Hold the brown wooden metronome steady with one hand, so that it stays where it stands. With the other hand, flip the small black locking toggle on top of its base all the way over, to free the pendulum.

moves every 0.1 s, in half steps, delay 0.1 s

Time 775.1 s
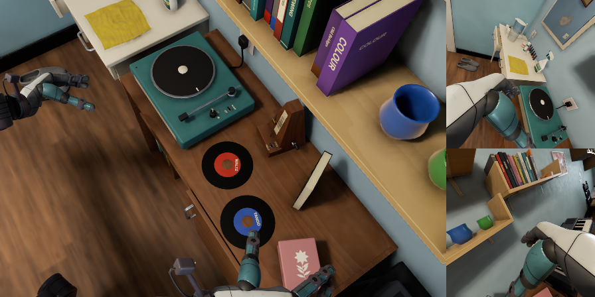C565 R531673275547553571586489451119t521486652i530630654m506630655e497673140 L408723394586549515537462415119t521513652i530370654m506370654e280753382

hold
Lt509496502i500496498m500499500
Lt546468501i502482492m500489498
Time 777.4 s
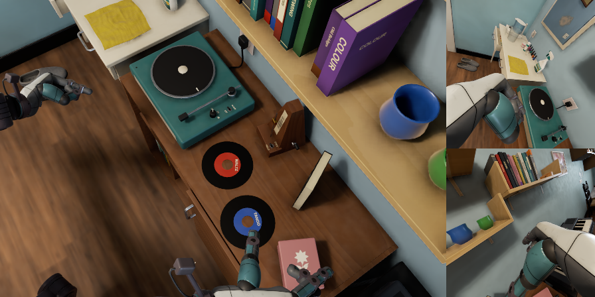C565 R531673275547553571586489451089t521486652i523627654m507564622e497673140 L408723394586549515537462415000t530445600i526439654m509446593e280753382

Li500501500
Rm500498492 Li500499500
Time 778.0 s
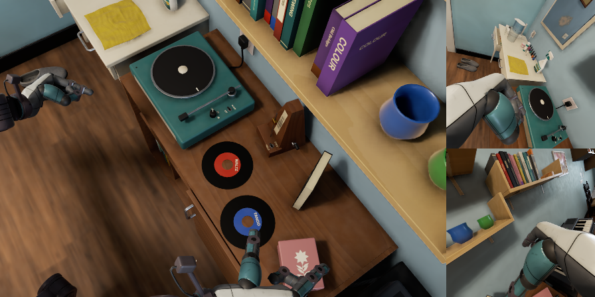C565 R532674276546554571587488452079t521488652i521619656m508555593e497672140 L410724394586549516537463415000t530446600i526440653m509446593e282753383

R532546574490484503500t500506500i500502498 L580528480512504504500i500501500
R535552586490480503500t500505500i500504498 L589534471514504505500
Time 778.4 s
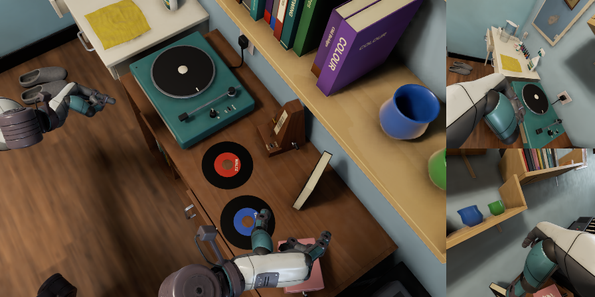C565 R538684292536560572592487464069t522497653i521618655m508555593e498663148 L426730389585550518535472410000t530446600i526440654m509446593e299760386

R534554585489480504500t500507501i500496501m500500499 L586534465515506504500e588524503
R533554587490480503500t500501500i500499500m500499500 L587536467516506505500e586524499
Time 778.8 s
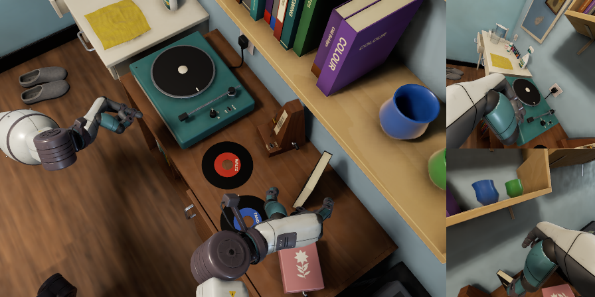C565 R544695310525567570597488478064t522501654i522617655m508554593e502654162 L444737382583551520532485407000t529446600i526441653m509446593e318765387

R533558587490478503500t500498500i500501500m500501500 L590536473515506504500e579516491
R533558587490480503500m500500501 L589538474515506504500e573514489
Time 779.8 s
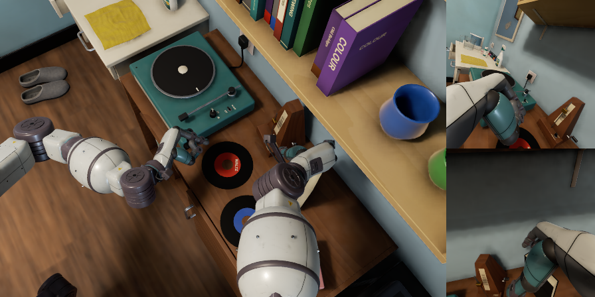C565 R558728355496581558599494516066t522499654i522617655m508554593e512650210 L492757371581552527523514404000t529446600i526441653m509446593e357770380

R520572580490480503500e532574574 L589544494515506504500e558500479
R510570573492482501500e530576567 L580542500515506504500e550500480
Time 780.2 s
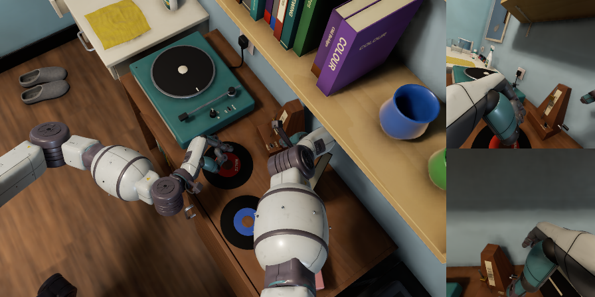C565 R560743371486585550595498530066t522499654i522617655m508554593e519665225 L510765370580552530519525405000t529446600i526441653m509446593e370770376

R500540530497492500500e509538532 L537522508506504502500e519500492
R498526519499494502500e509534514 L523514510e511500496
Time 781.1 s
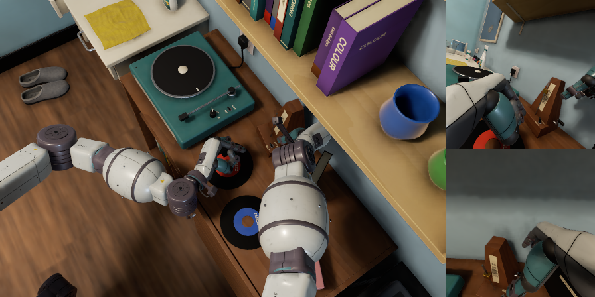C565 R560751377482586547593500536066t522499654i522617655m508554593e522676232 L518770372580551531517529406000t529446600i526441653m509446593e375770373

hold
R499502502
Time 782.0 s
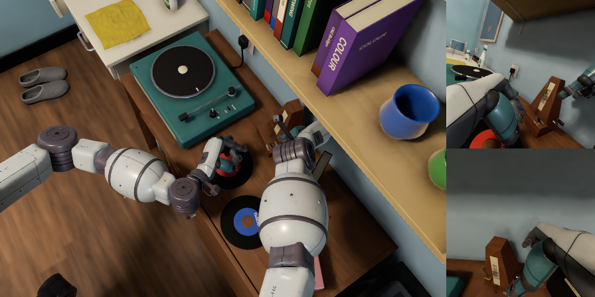C565 R561753380482586547593500536065t522500654i522617655m508554593e522678237 L521771373580551531517529406000t529446600i526441653m509446593e377771372

R490564533t500503500i500497500e506558532 L541522516e528498486
R488546526e504550521 L530518510500500500500e522500487
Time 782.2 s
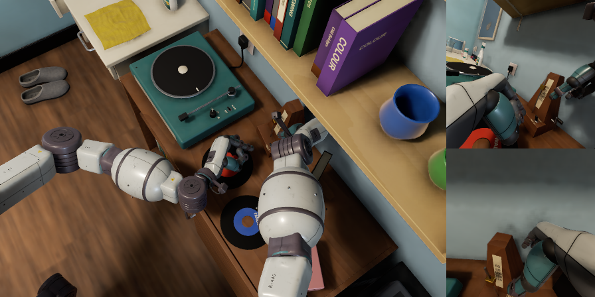C565 R561761385482587546594501535061t522503654i522614655m508554593e522684241 L526774375580552531517529406000t529446600i526441653m509446593e380770371

R492530517t500499500i500501500e503534510 L518512509
R497518508t500507500i500494500m500500498 L509508504
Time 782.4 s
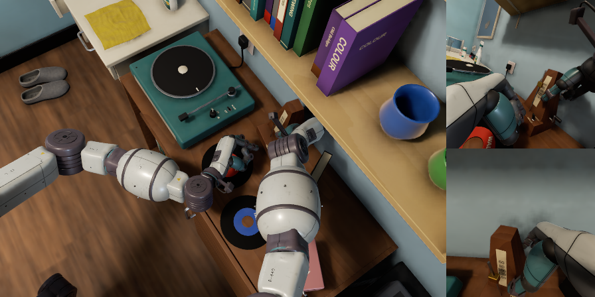C565 R560766388482587546594500535058t522505654i522612655m508554593e523690244 L529776377580552531517529406000t529446600i526441653m509446593e383770369

Rt499500500i500500499m501500500 L504504501
R499500502t499500500i500501500m500500501
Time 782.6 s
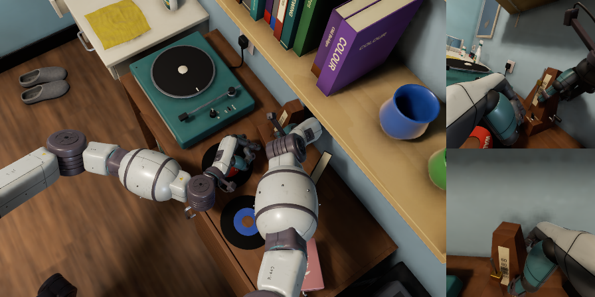C565 R560768389483587547594500535057t522505654i522612655m508554593e523692245 L531777377580552531517529406000t529446600i526441653m509446593e384771369

Ri500501500m500500501
Ri500499500
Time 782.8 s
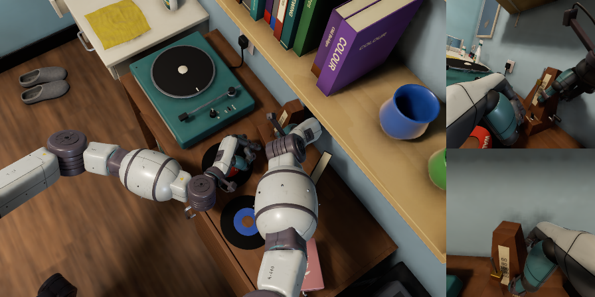C565 R560768389483587547594500535056t521506654i522612655m509554593e523692245 L531777377580551531517529406000t529446600i526441653m509446593e384770369

Ri500499500
R503500500t501503500i500497500 L509502502
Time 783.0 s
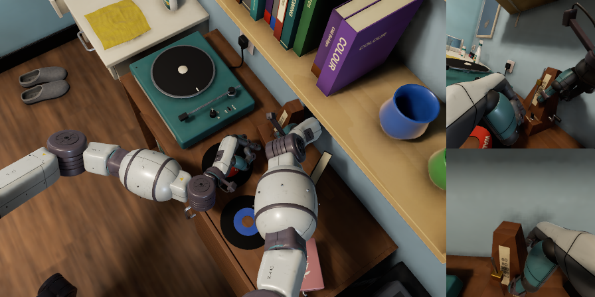C565 R560768389483587547594500535056t521506654i522611655m509554593e523692245 L531777377580551531517529406000t529446600i526441653m509446593e384770369

R503496500i500496500 L516504502500498500500
R503498500500498500500t500503500 L519506504
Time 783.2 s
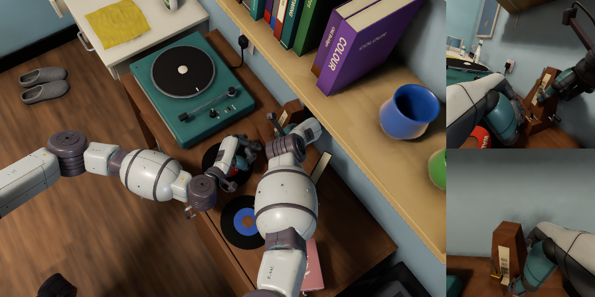C565 R560768389483587547594500535055t521507654i522609655m509554593e523692245 L532777377580552531518529406000t529446600i526441653m509446593e384770368

Rt500503500i500496500 L520508507
R500500500t500503500i500496500 L518506509
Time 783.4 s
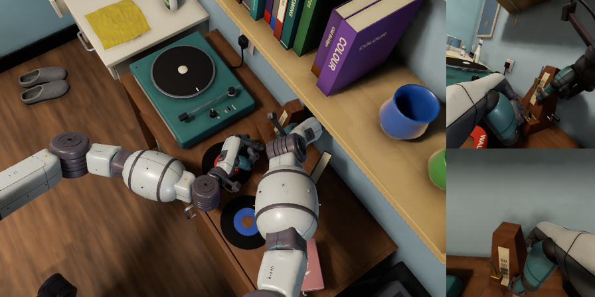C565 R560768389482587547593500535052t522508654i522607655m509554593e523692245 L534778378580552532518529406000t529446600i526441653m509446593e386771367

Ri500496500 L518504506e512490494
Rt500498500i500496500 L515502506
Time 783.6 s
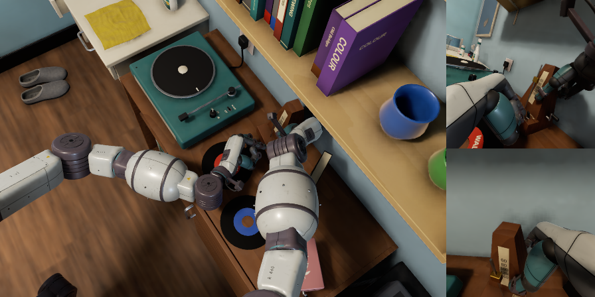C565 R560768389482587547593500536050t521509654i522604655m509554593e523692245 L536779379580552532518529406000t529446600i526441653m509446593e388770366

R499500502i500496500 L517500508
Rt500505500i500496500 L515502506
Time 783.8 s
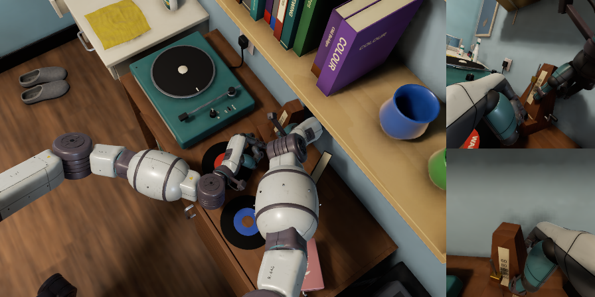C565 R560768389482587547593500536050t521508654i522603655m509554593e523691245 L538779380580551532518529406000t529446600i526441653m509446593e389769366

R497500500t501517499i502485499m500500496 L516500505
R496500499t502528497i503474496 L514502505i499498501
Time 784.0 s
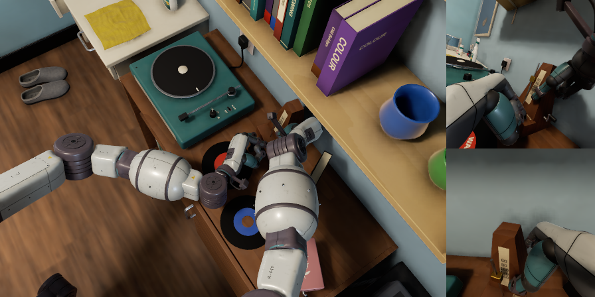C565 R560768389482587547594500535048t521510654i522603655m509554593e523691245 L539779380580551532518529406000t529447600i526442653m509446593e390769365

Rt502527496i503469495m500500496 L514504505
R494500501t501528496i503466494m500500496 L514506505
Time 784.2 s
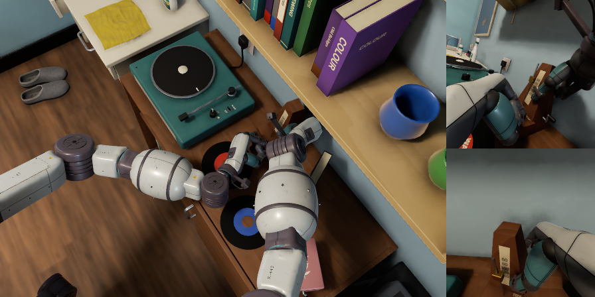C565 R560768389483587547594500535044t522514653i522604655m509554589e523691245 L540778381580551532518529406000t529446600i526441653m509446593e391769364

R494500501t502527496m500500496 L512508504
Ri504467495m500500496 Li500499500
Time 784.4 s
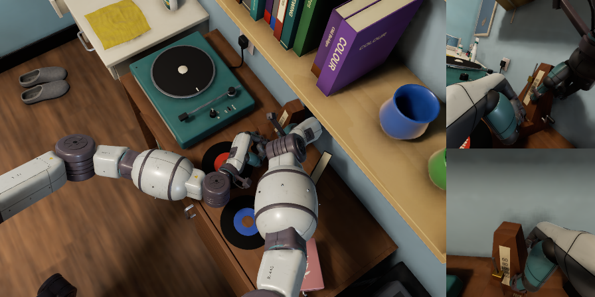C565 R560768389483587547594500535044t521514653i521603655m509555587e523691245 L542779381580551532518529406000t529446600i526440654m509446593e392768364

Rm500500496 L502500501i500501500
hold
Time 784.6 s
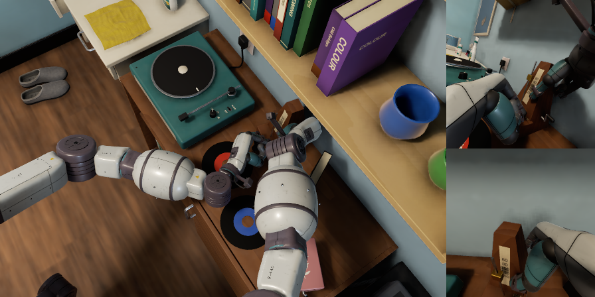C565 R560768389483587547593500535044t521514653i521603655m509555584e523691245 L542779381580551532518529406000t530446600i526440654m509446593e393768364

Rm500500496 Li500501500
Rt501521498i502475497m500500498
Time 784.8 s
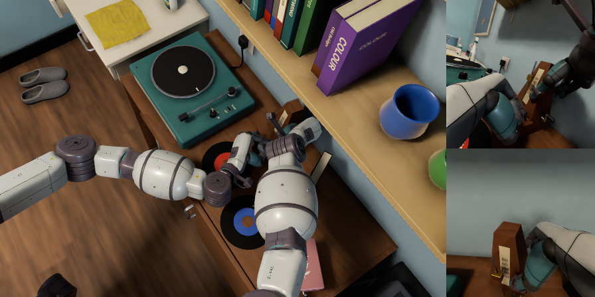C565 R560768389483587547594500535044t521514653i522603655m509555582e523691245 L542779381580551532518529406000t530446600i526441653m509446593e393768364

R497500500t500507500i500492500m500500501 L492500497i500499500
R502500501t500499500i500501500 L482498491
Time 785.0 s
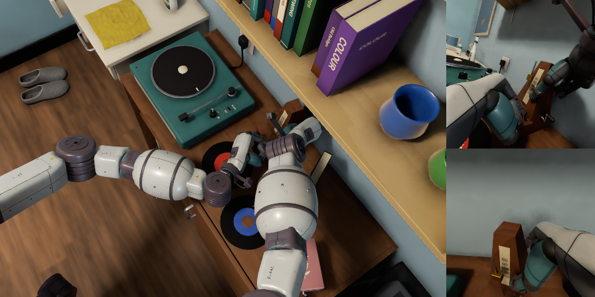C565 R560768389483587547594500535045t521514653i521603655m509555581e523691245 L542779381580551532518529406000t529446600i526440654m509446593e393768364

R503500500 L471496488e478502516
R504500498 L466492489
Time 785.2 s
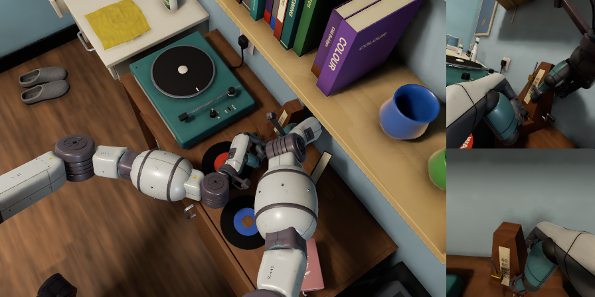C565 R560768390482587547593500536048t521511653i521604655m509555582e523691245 L540779380580551532518529406000t529446600i526441653m509446593e391769364

R504498498t500501500i500501500 L460488487
R504492495t500498500i500503500 L458484483
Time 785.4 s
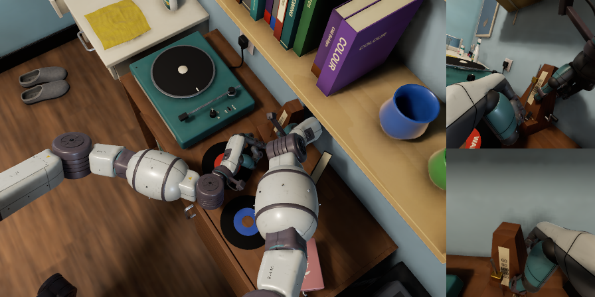C565 R560768389482587547593500536048t521511653i521605655m509555583e523691245 L536778379580551532518529406000t529446600i526441653m509446593e389769366

R506480489t500494500i500507500m500500503 L456484482e470502517
R509466482t500489500i500509500m500500506 L458480483e471498518
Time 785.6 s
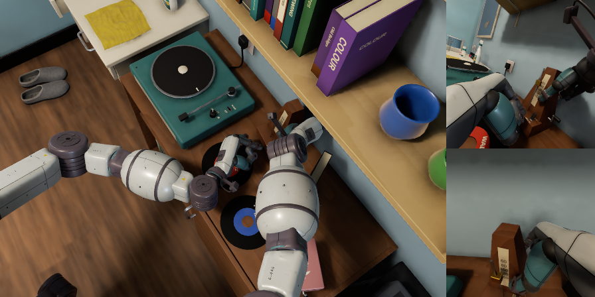C565 R560767389482587547593500536050t521510653i521606655m509555583e523691245 L531776377580551531518529406000t529446600i526441653m509446593e385770368

R510448473t500489500i500510500m500500507 L459478484e472498517
R514436465i500507500m500500506 L459478484e474500515
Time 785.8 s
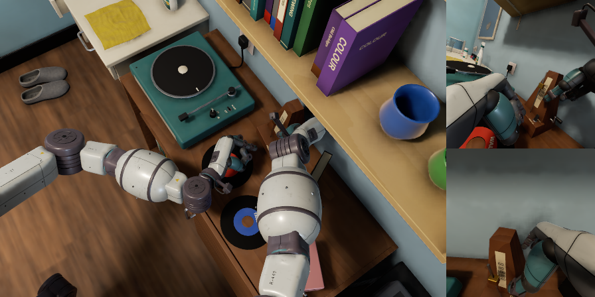C565 R561763386482587547593500535061t521503654i521613655m509554587e523690242 L526774375580551532518529406000t529446600i526441653m509446593e382770370

R515430464m500500504 L464478485e476498515
R515432464 L467480488
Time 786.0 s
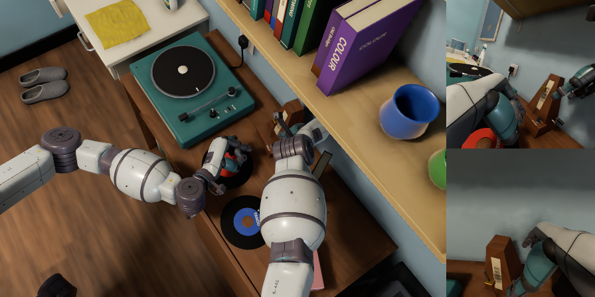C565 R563755383483587547593500535068t521498653i521618655m509554591e524686238 L522772373580551532518529406000t529446600i526441653m509446593e379770371

R513444470 L473484490
R510458477m500500501 L479486492
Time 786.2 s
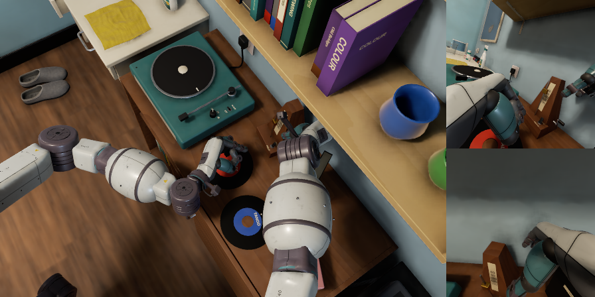C565 R564748379483587547594500535068t521498653i521618655m509554592e524684234 L519770372580551532518529406000t529446600i526441653m509446593e377770373

R505476486 L488490493
R503486492 L493494500
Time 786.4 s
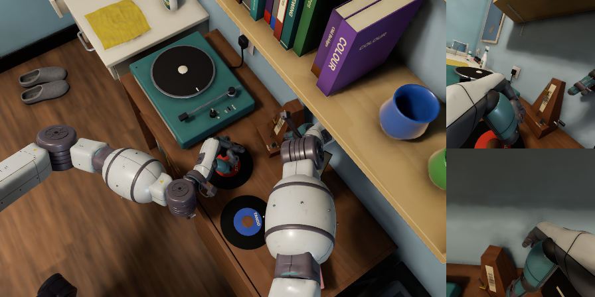C565 R565744377482587547593500536068t521498653i521618655m509554593e524682231 L517769371580551531518529406000t529446600i526441653m509446593e375770373

L497498500
hold
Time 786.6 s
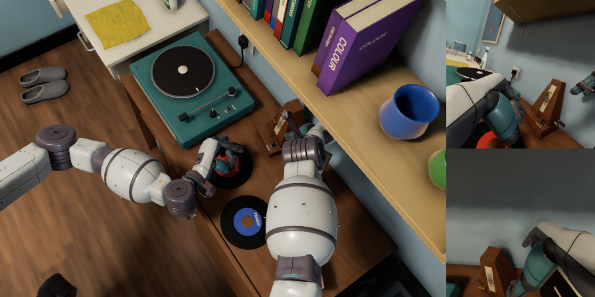C565 R565743376482587547593500536068t521498653i521618655m509554593e524681230 L516768371580552531518529406000t529446600i526441653m509446593e375770373

L500500500
hold
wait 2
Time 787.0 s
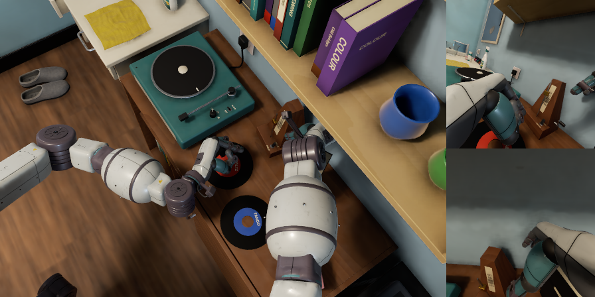C565 R565743376482587546593500536068t521498653i521618655m509554593e524681230 L516768371580552532518529406000t529446600i526441653m509446593e375770373

hold
R500498500
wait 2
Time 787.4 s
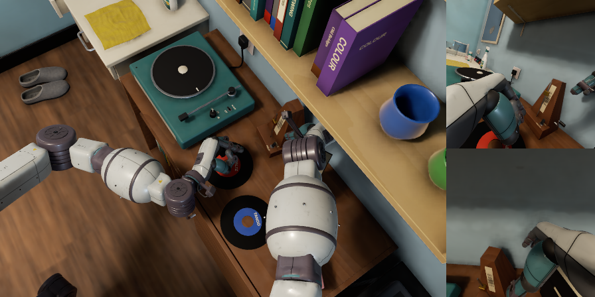C565 R565743376482587546593500536068t521498653i521618655m509554593e524681230 L516768371580552532518529406000t529446600i526441653m509446593e375770373

hold
hold
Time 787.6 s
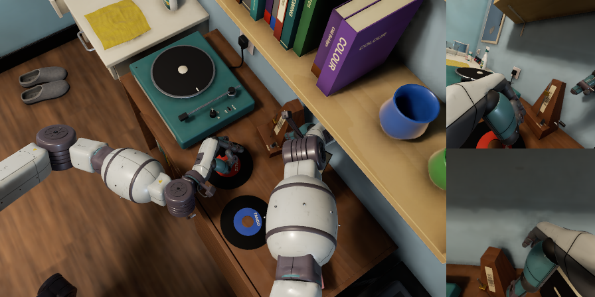C565 R565743376482587546593500536068t521498653i521618655m509554593e524681230 L516768371580552532518529406000t529446600i526441653m509446593e375770373

hold
hold
